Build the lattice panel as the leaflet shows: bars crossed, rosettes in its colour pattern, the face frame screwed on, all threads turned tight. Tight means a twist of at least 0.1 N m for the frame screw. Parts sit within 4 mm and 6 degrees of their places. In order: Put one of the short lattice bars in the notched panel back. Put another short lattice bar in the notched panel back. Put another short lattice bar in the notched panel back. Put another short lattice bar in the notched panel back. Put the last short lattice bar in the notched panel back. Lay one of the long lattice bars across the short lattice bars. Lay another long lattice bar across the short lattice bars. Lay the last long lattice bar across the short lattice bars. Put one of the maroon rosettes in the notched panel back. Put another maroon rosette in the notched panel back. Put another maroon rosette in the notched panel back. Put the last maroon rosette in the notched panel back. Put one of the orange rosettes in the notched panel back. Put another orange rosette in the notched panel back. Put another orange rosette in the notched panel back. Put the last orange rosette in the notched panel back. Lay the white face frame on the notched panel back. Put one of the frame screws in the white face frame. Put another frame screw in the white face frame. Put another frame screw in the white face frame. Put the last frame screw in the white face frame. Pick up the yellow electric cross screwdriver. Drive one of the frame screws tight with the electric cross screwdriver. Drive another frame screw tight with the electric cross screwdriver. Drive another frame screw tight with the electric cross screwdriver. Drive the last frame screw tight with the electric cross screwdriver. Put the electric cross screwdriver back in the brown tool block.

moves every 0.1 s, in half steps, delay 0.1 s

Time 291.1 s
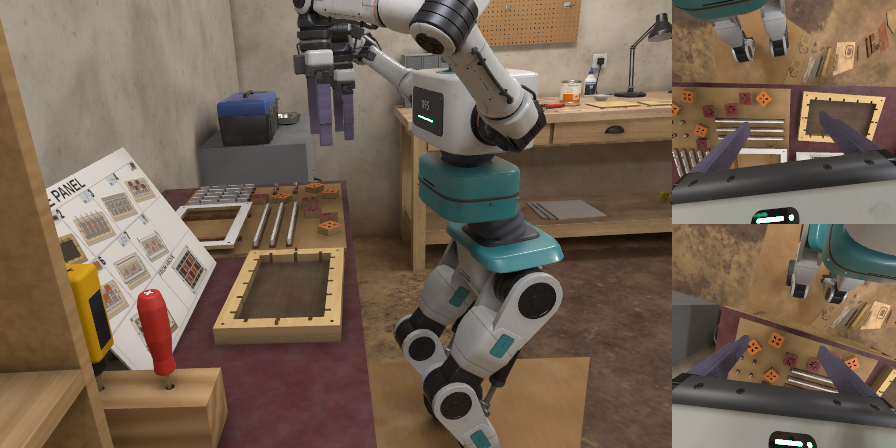C521 R504567600500600500519500402128e519512672 L492551512500600500520500402128e545498461

hold
R500494500 L500494500
R500482500e500482500 L500482500e500482500
R500466500e500464500 L500466500e500464500
R500454500e500456500 L500454500e500456500
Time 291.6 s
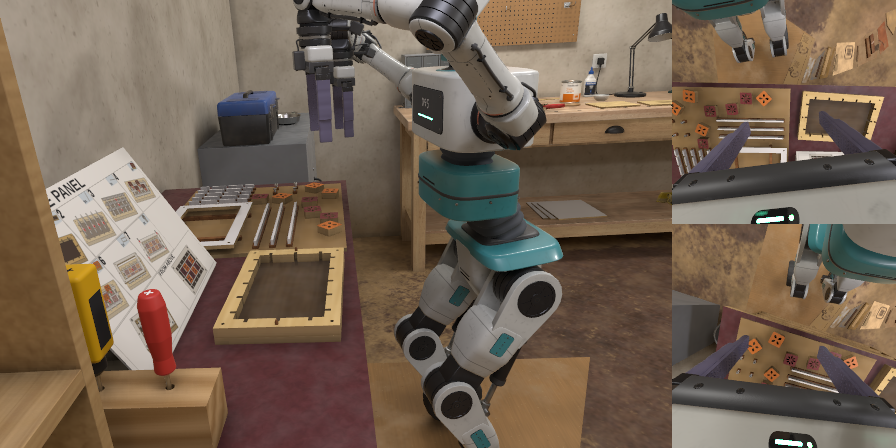C521 R504562600500600500519500402128e519508672 L492547513500600500520500402128e545494461

R500448500e499456498 L500448500e501456502
R500452500e499456498 L500452500e501456502
R500456500e500456500 L500456500e500458500
R500460500e500458500 L500460500e500458500
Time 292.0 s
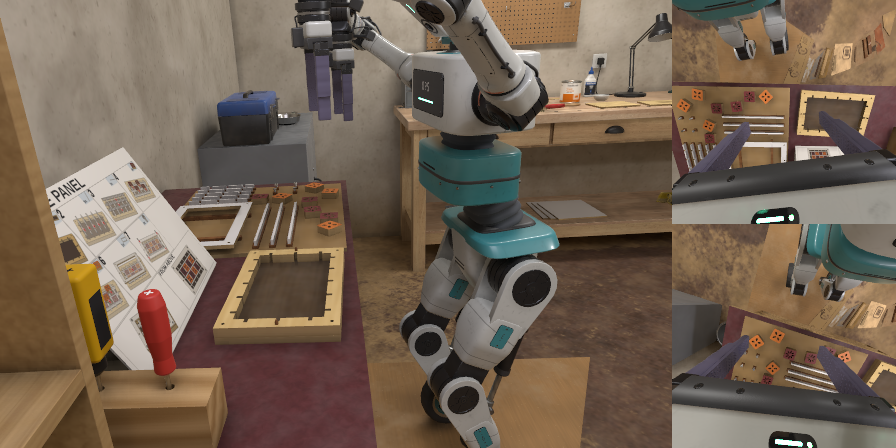C521 R504553600500600500519500402128e519501672 L492538513500600500519500402128e545487461

R500464500e500460500 L500464500e499460498
R500476500e499466503 L500476500e499464496
L500490500
hold
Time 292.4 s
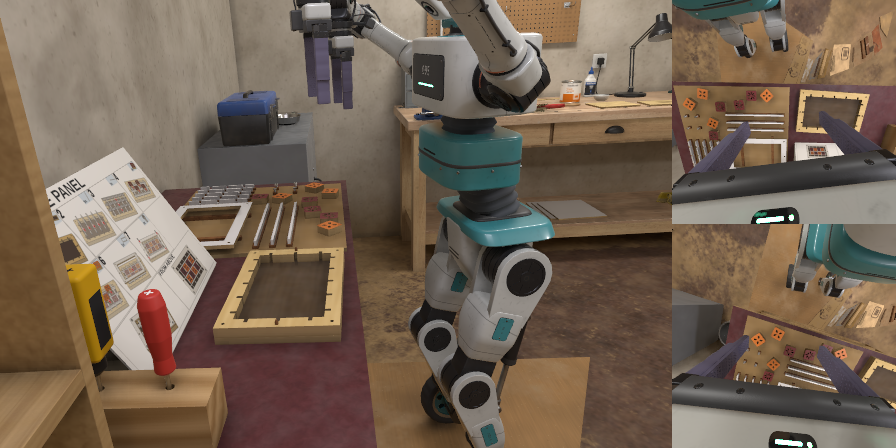C521 R504546600500600500519500402128e519492672 L492531513500600500519500402128e544478461

R500500500
hold
hold
hold
L499500503502500499500
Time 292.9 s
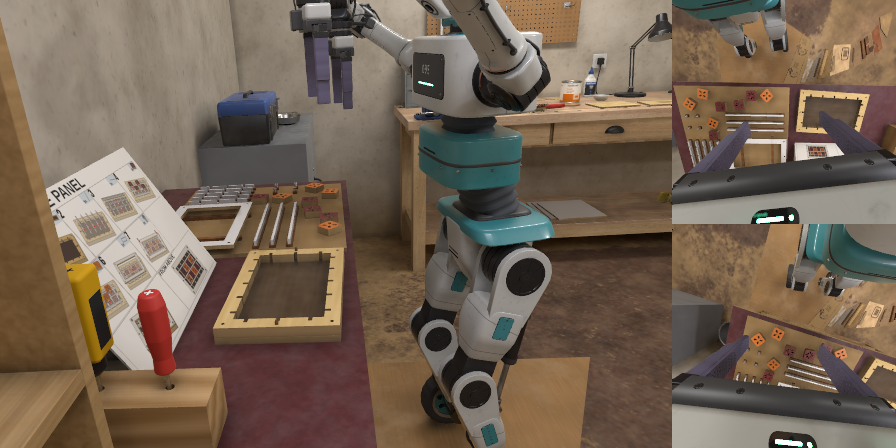C521 R504546600500600500519500402128e519492672 L492531513500600500520500402128e545477461

L499504509506498500500
L498506518511496500500
L497508527515494499500
L494510536518490498500e497506497
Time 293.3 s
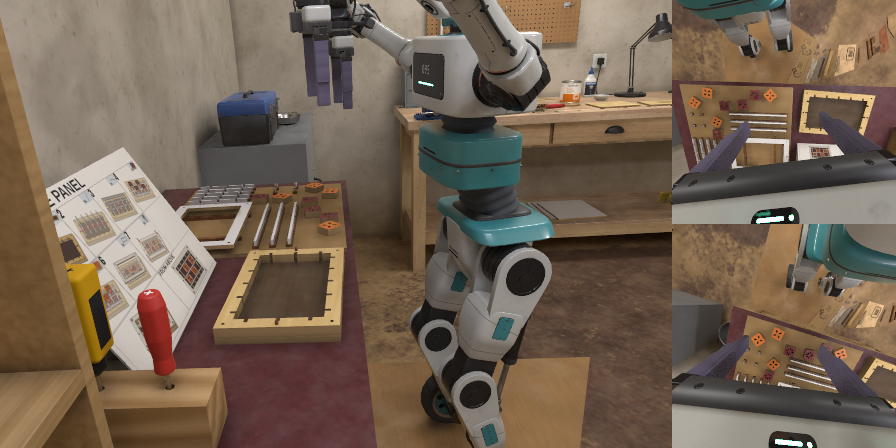C521 R504546600500600500519500402128e519492672 L491532515499600504521504402128e544478460

L493510545525488498500e498508494
L491508552529486498500e498512488
L489506559535482496500e495518487
L487502566538478493500e495520485
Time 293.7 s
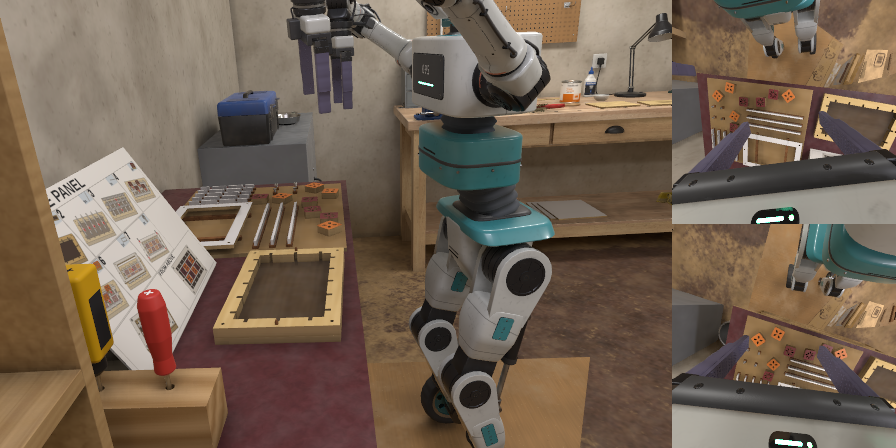C521 R504546600500600500519500402128e519492672 L489534526500597525531523408128e543481458

L484496569542476492500e496522482
L479486573547472490500e497524480
L474478571550466486500e497528480
L466468567553462483500e497530480
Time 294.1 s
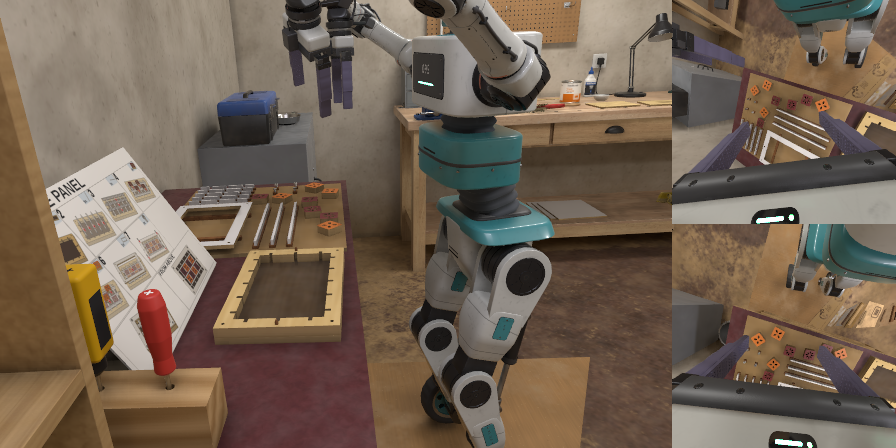C521 R504546600500600500519500402128e519491672 L486533539499586550547545424128e542485455

L456458562557458480500e498532477
L446452551557454476500e498534477
L434446536560450472500e498536477
L442430522564448460500e507534472
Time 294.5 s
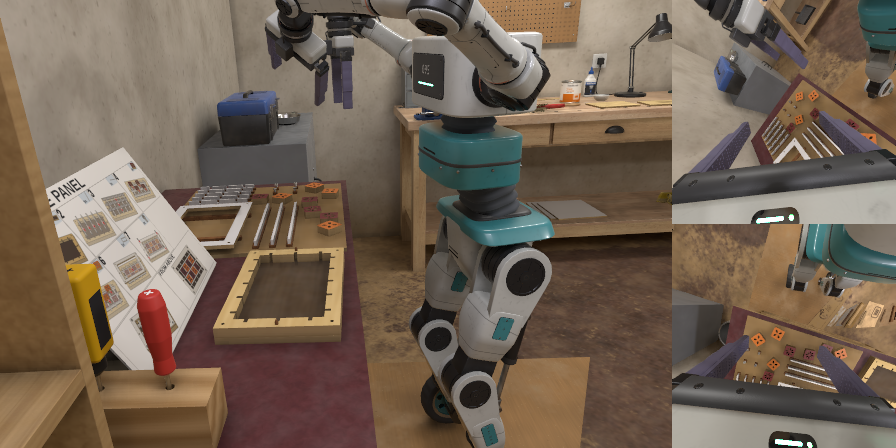C521 R504546600500600500519500402128e519492672 L475523553487556582576559473128e542493450

L468402511574448438500e520530466
L484384497580452421500e530522464
L483384476583456411500
L476394457586460406500
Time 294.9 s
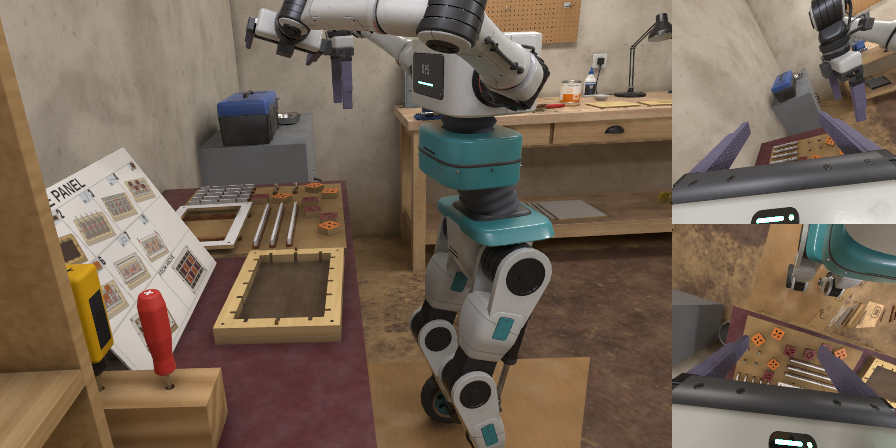C521 R504546600500600500519500402128e519492672 L468505555472521594595523524128e545497444

L471410440588464401500
L466432427589468397500
L464454417591472396500
L466480410594474395500
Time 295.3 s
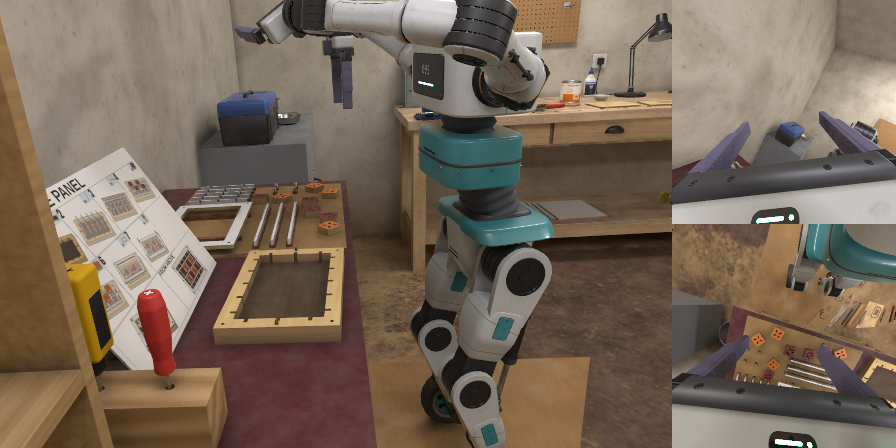C521 R504546600500600500519500402128e519492672 L462486543448490585568435534128e554502437

L472510408594476393500
L478536414588476395500
L488556424579472400500
L491566401567462413500
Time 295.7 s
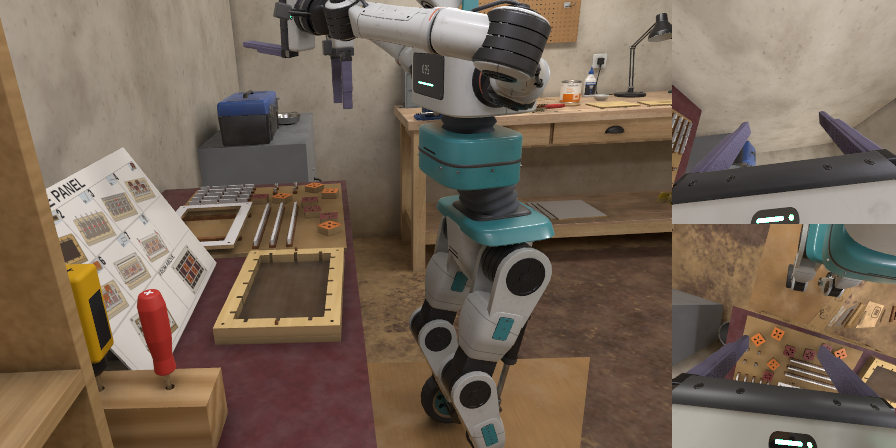C521 R504546600500600500519500402128e519492672 L456487523423489563495403478128e563507431

L485560344551448433500
L493554301540440446500e566536477
L516562293537440449500
L541572310535442449500
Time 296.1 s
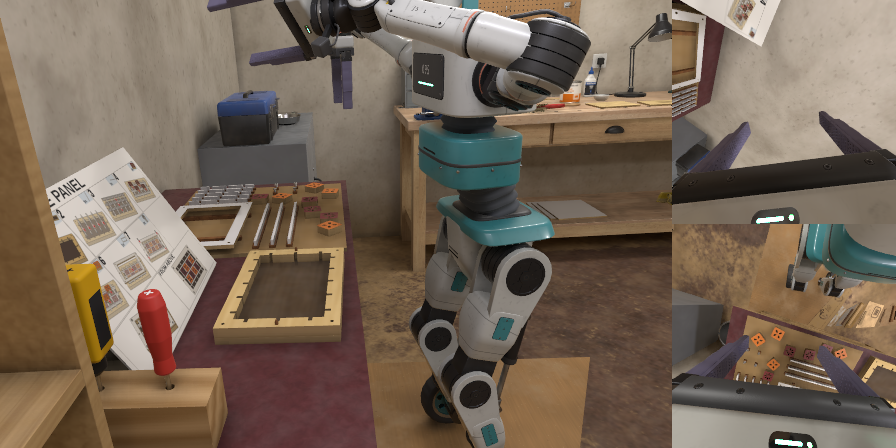C521 R504546600500600500519500402128e519492672 L455499492406514532467434432128e575513427

L565574329534446452500
L583576350535450454500
L596578371533452456500
L608574390532456457500
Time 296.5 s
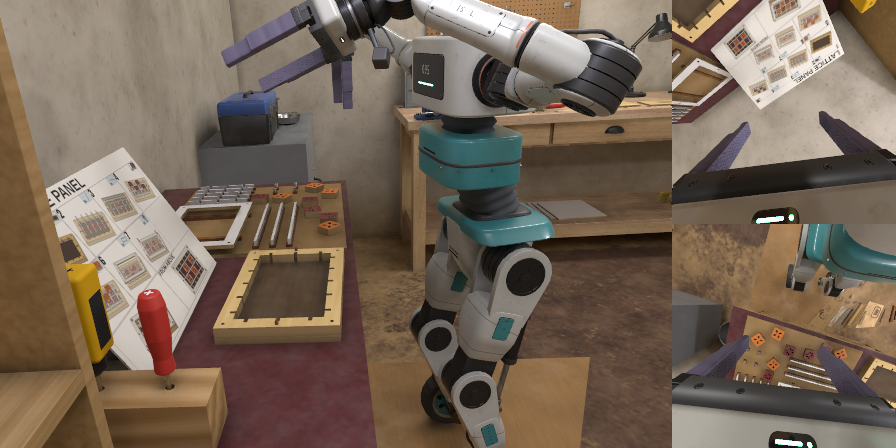C521 R504546600500600500519500402128e519492672 L471518451411546500485471405128e594521425

L615570411530460460500
L617562429529464462500
L616556444526468465500
L612548456524472466500
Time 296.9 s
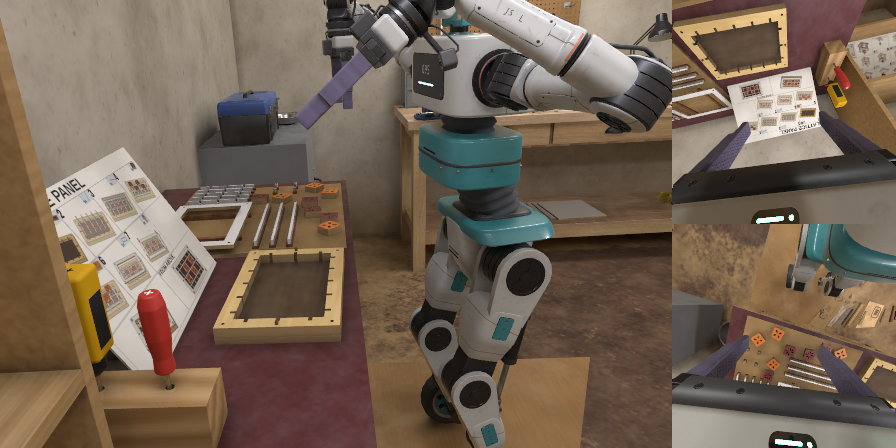C521 R504546600500600500519500402128e519492672 L496532434430570491508496400128e607527427

L606542469523474469500
L598536478520478472500
L590532485517480475500e536506511
L578530487514480480500
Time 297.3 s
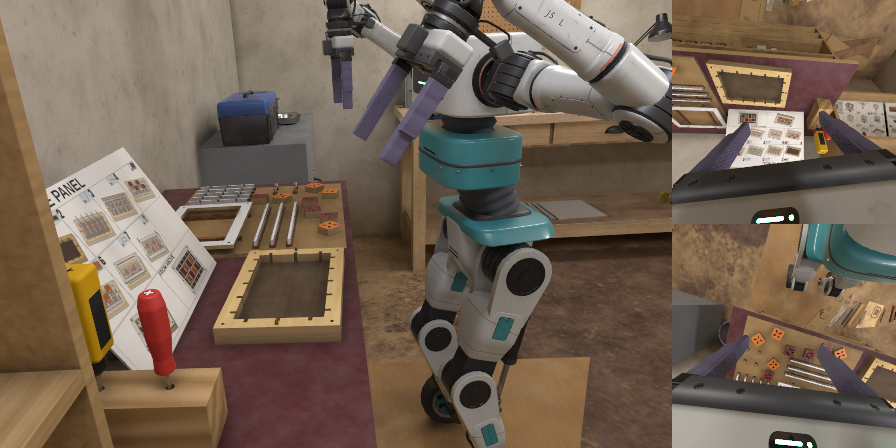C521 R504546600500600500519500402128e519492672 L517540429446584493525508403128e613529428

L566530489511482483500
L554524491510484486500
L543518495507486489500
L531514498506490492500
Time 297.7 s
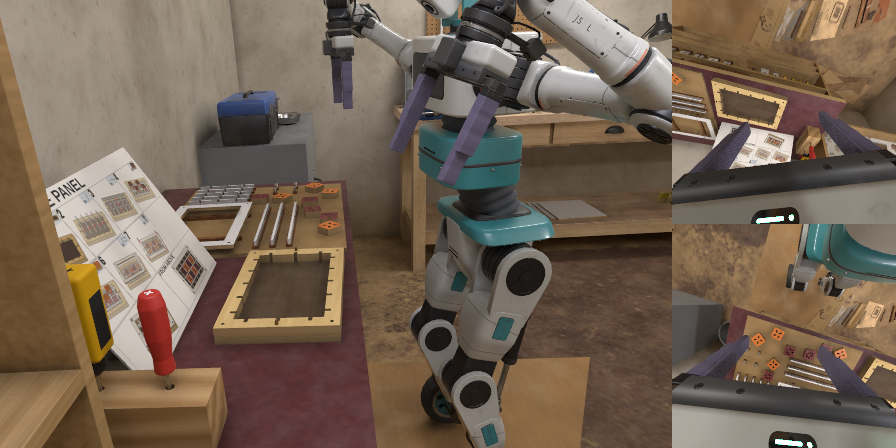C521 R504546600500600500519500402128e519492672 L532547427457590494539513409128e620531431

L518510498502494495500
L508504497501498497500
hold
hold
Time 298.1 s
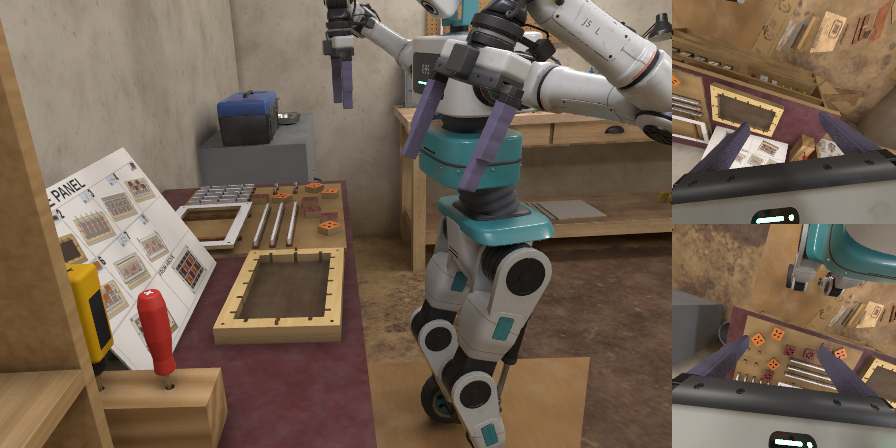C521 R504546600500600500519500402128e519492672 L537549426461592495545514412128e623532433

hold
B500500498
B500500493
B500500486
B500500479
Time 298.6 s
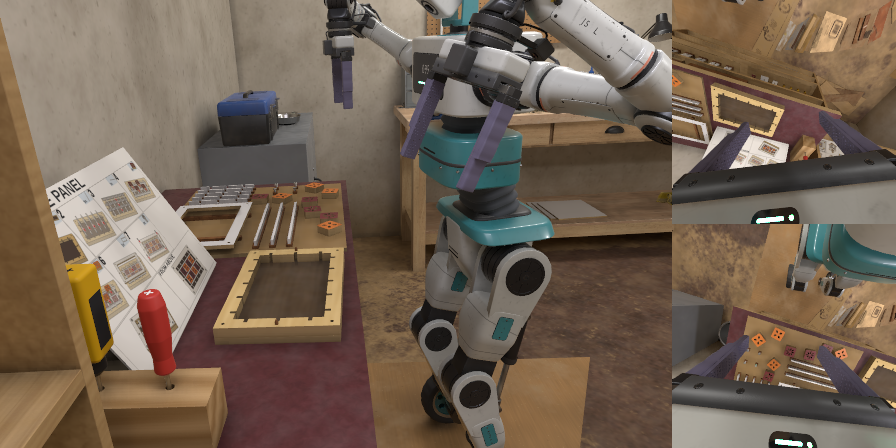C521 R504546601500600500519500402128e520491673 L535549426461592495544514411128e621532432

L498500501 B500500472
B500500466
R501500502 L498500501 B500500459
B500500453
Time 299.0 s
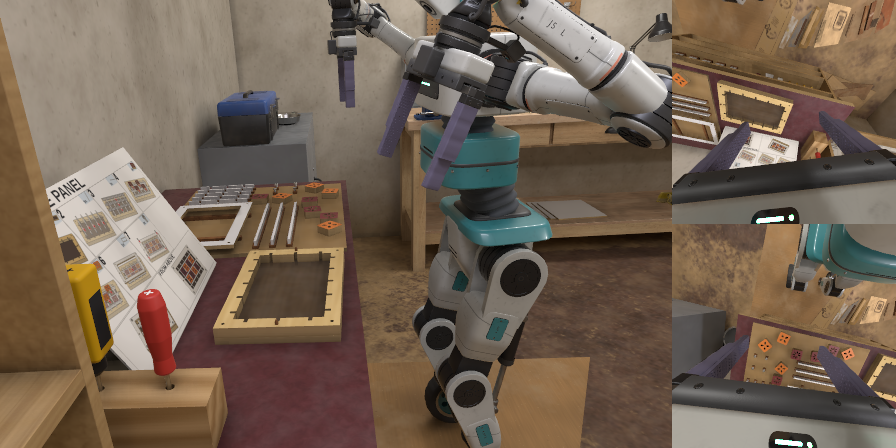C521 R507546607500600500511500401128e529491678 L524549431461592498536514408128e611532430

B500500447
B500500442
B500500438
L499500503 B500500433
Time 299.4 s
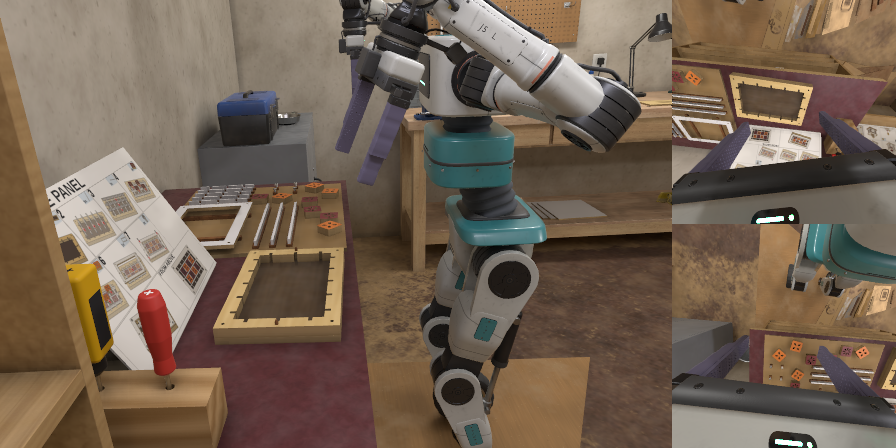C521 R515546620500600500495500400128e548492686 L504549443461592505521514403128e589531428

B500500429
B500500425
B500500422
L500498500 B500500420
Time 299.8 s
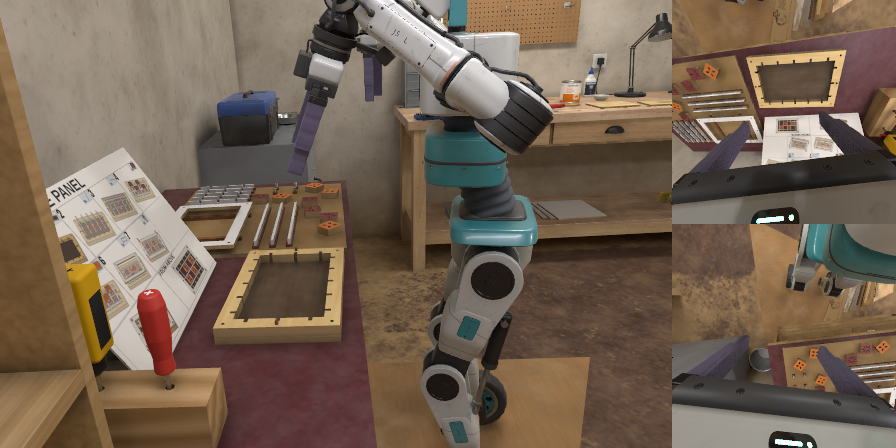C521 R529546634500600500474500404128e575492692 L480549464463592513500514401128e560531431

B500500418
B500500417
B500500416
L500500500 B500500416
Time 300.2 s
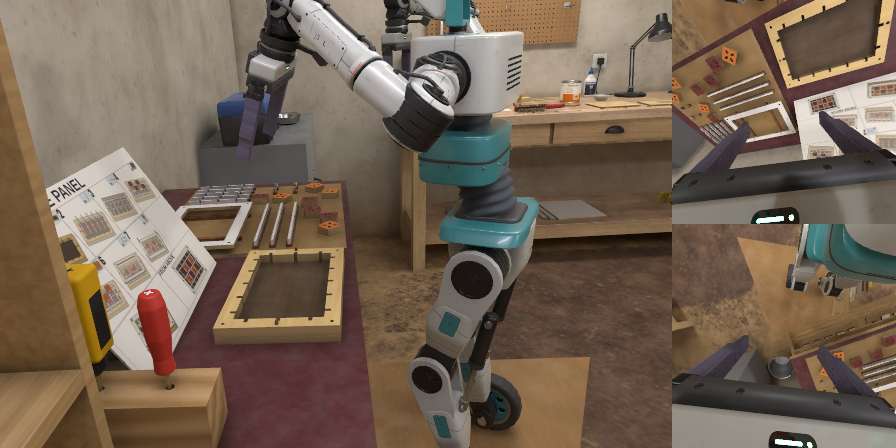C521 R551546648500600500448500415128e615492690 L457549499468592522473514405128e521531447

R502500499 B500500416
B500500417
B500500419
B500500421
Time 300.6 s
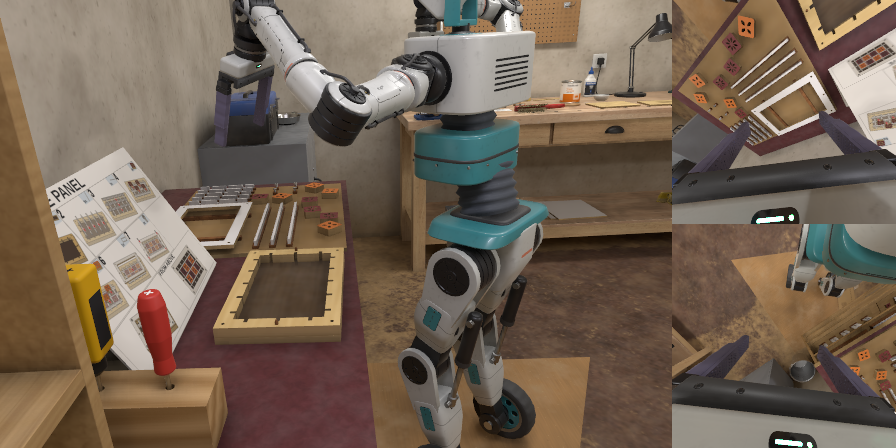C521 R571546655500600500430500428128e639492683 L446549530474592529452514413128e500531462

B500500424
B500500427
B500500431
B500500436
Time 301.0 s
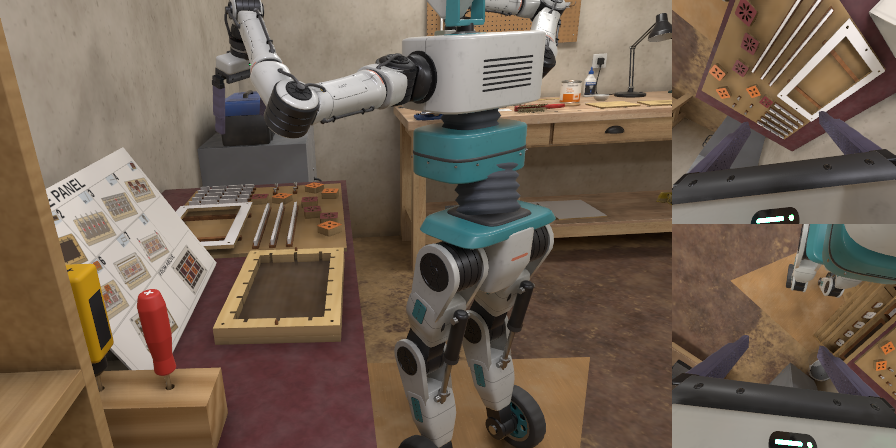C521 R592546657500600500416500446128e666492668 L442549564481592534434514427128e479531486

L499500498 B500500440
B500500445
B500500451
R498500501 B500500457
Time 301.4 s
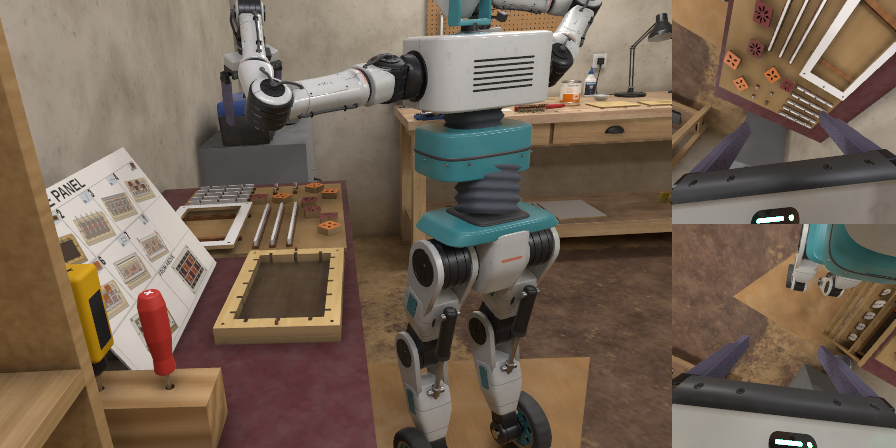C521 R610546654500600500407500463128e684492652 L444549591488592537421514440128e466531507

B500500463
L499500498 B500500470
B500500477
B500500483
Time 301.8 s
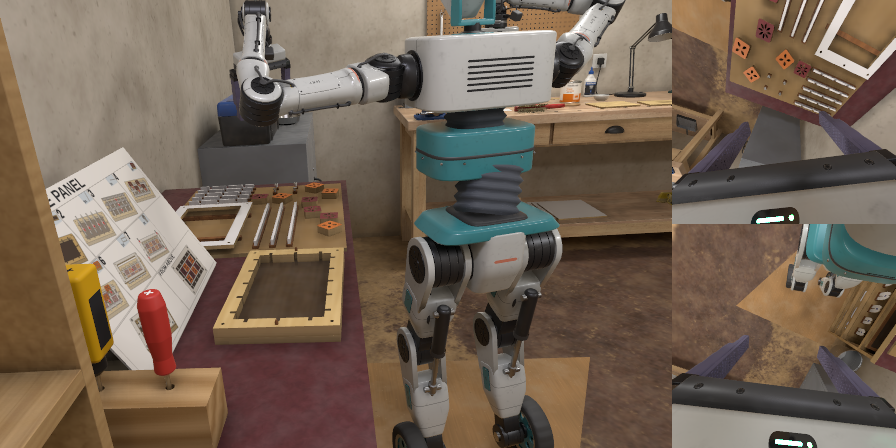C521 R620546652500600500403500474128e693492641 L449549607492592538415514449128e461531522

R498500501 L499500498 B500500490
B502500496
B511500500
B525500501
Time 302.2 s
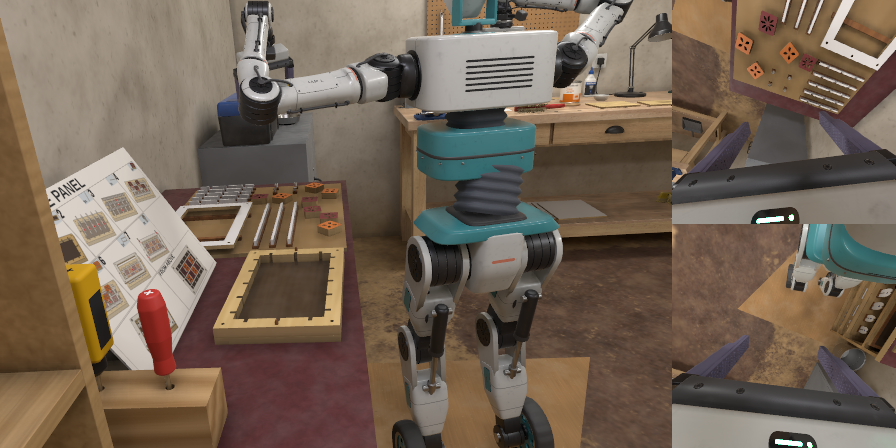C521 R623546651500600500403500477128e695492638 L450549612493592539413514453128e459531526

B540500500
B551500500
B556500500
B556500500
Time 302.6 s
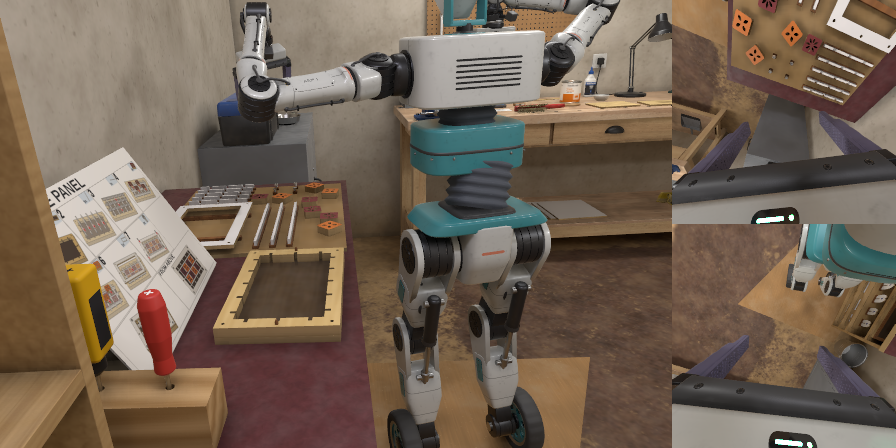C521 R619546666500600500403500477128e692491653 L447549627493592539413514452128e456532541

B552500500
B542500500
B529500500
B513500500
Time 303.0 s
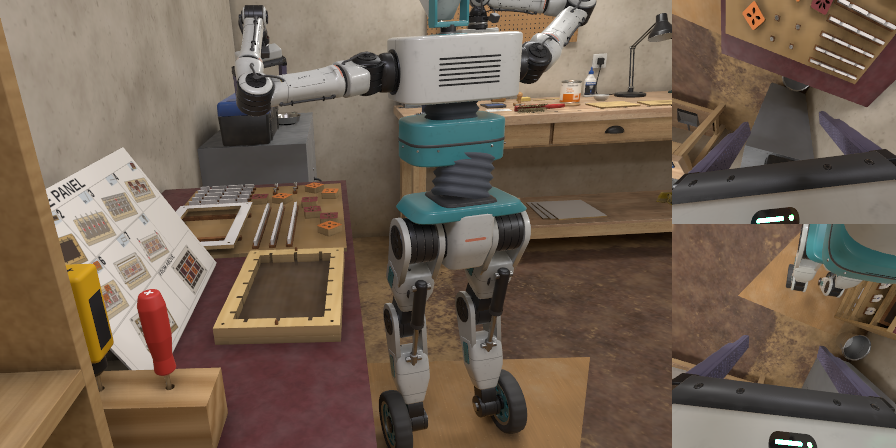C521 R614547688500600500403500477128e687492675 L441549649494592538413514452128e451531563

B502500504
B498500511
B498500520
B500500528
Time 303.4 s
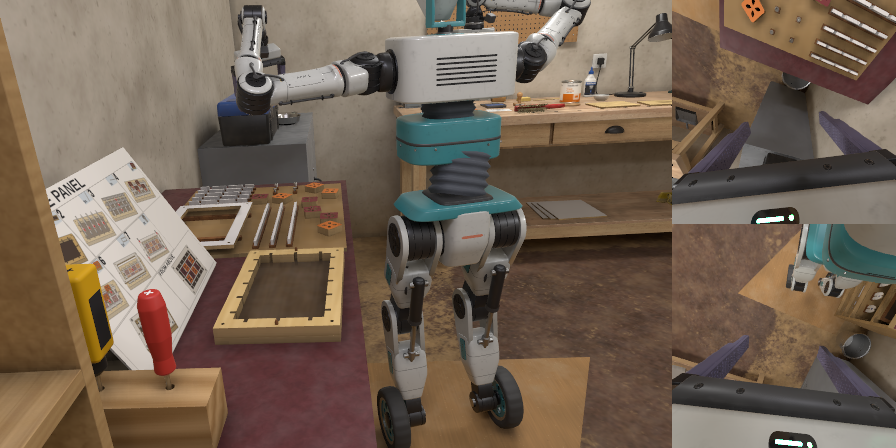C521 R611546691500600500403500475128e684492681 L440548649493592538414514450128e451531562

L499500498 B501500537
B501500545
R498500501 L499500498 B500500553
B500500559
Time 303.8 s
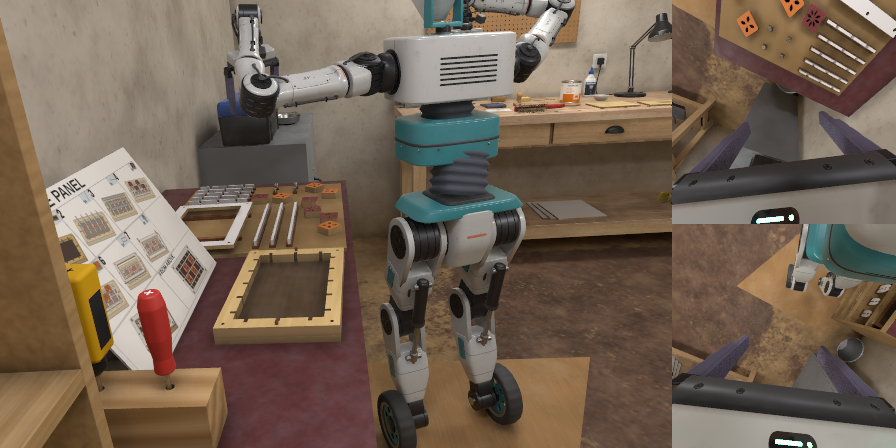C521 R602546694500600500406500465128e676492690 L436549634489592537420514442128e456532550

B500500565
B500500570
L499500498 B500500574
L499500498500498500500 B500500578
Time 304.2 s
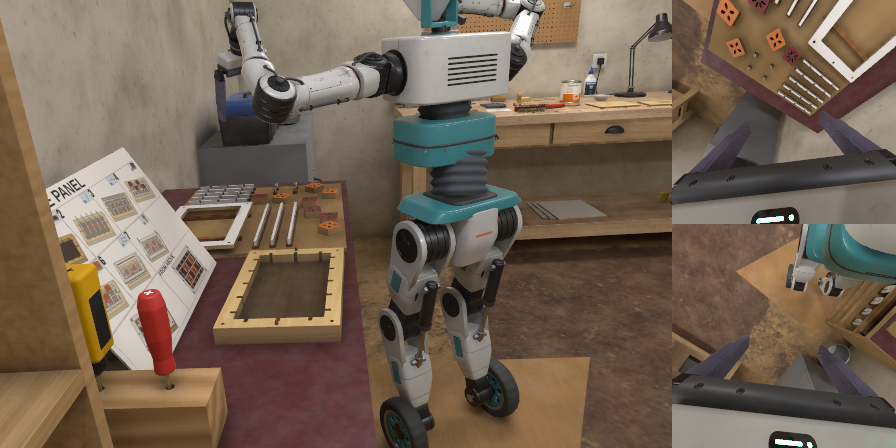C521 R584546697500600500415500448128e657491707 L433549606482592535432514428128e469532527

B500500580
B500500581
B500500582
B500500581
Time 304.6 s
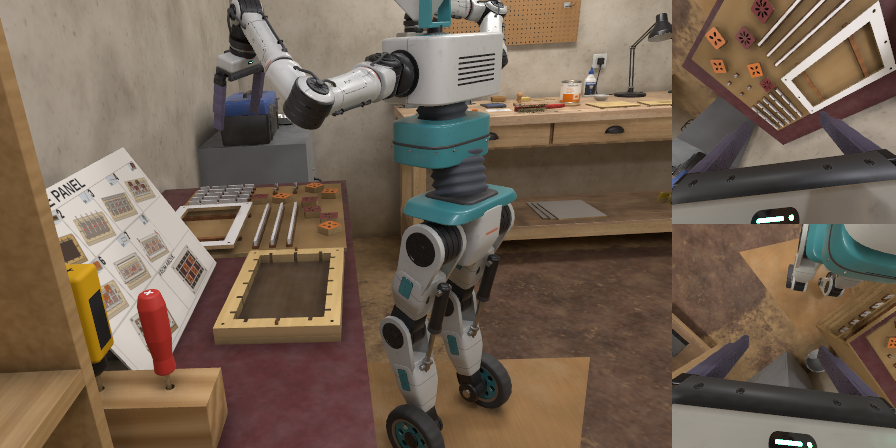C521 R562546695500600500430500429128e630491723 L436549570474592529452514413128e490532503

B500500579
B500500577
B500500573
B500500568
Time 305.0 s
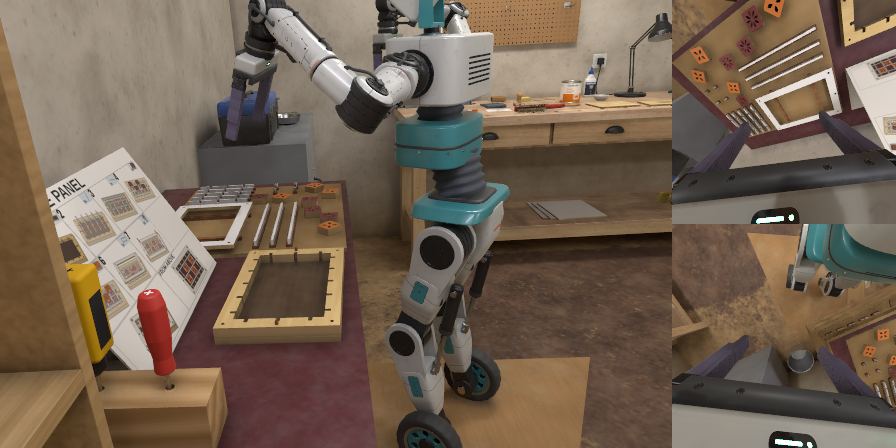C521 R540546688500600500449500414128e600491732 L449549537467592522475514404128e517532484

B500500563
B500500557
B500500550
B500500543
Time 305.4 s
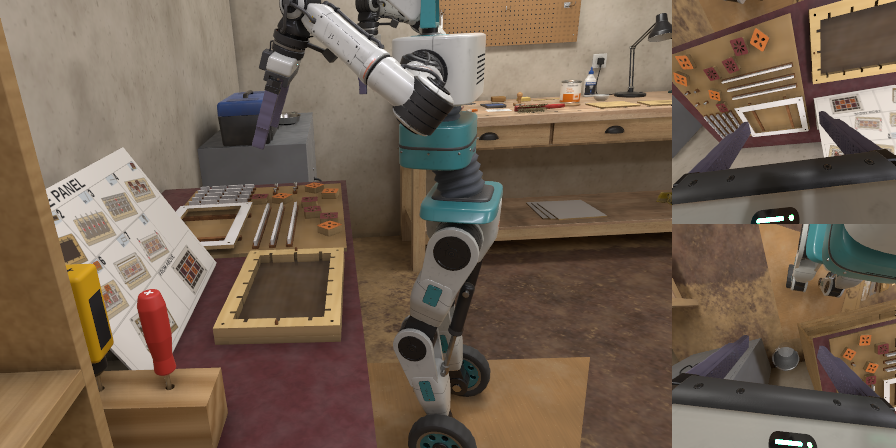C521 R525546679500600500466500406128e575491733 L464549512464592515494514401128e542532474

L499500503 B500500535
B500500526
R501500502 B500500517
L499500503500502500500 B500500508
